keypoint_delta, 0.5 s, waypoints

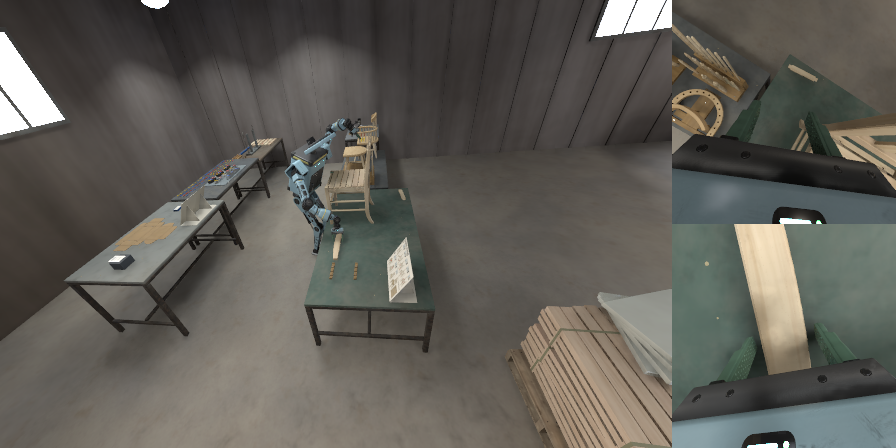R -161 1508 1901, -5 92 -39, -99 0 12, 81. L 159 793 2756, 56 82 13, 22 0 -97, 63. Base. Camera 2104, -7 57 82, 99 12 0

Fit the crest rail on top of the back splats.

R501500500464500504533500497 L500500500 B500500500
